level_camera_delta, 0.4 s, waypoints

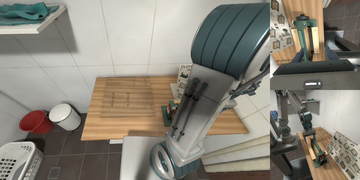R 413 514 293, -1 100 3, 0 3 -100, 73. Base. Camera 1567, 0 78 62, 100 0 0

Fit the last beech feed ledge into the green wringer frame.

R501491501500500501503 B500500500
